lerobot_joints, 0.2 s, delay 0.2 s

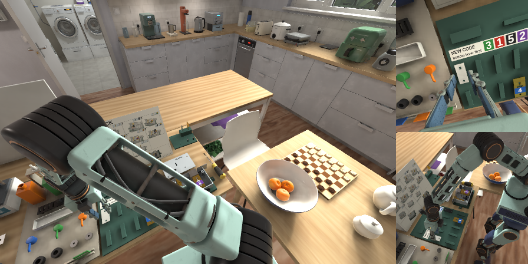R joints -49 51 -3 94 4 36 37, 388 389 59, -1 0 -100, 11 -99 0, 37. Torso joints 430. Base. Camera -4 104 771, 67 -27 -69, -37 -93 0
{"j1.pos": -49.1, "j2.pos": 51.0, "j3.pos": -2.7, "j4.pos": 93.8, "j5.pos": 4.3, "j6.pos": 35.7, "j7.pos": 37.4, "grip.pos": 27, "t1.pos": 429.9, "forward.pos": 0.0, "left.pos": 0.0, "turn_left.pos": 0.0}

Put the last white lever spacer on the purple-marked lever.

{"j1.pos": -49.0, "j2.pos": 53.4, "j3.pos": -2.5, "j4.pos": 93.2, "j5.pos": 4.4, "j6.pos": 33.9, "j7.pos": 37.3, "grip.pos": 27, "t1.pos": 429.9, "forward.pos": 0.0, "left.pos": 0.0, "turn_left.pos": 0.0}
